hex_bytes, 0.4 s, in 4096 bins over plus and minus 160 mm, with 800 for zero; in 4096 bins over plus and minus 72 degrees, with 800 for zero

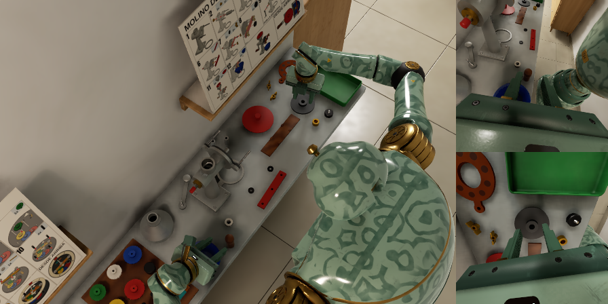R 148 1473 984, 0 100 0, 92 0 -39, 42. L -126 1381 455, 49 61 62, 79 0 -62, 39. Base. Camera 2315, -6 88 47, 100 7 0

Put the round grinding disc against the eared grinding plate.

8047F886A8008008009E9800800800800800800A57800800800
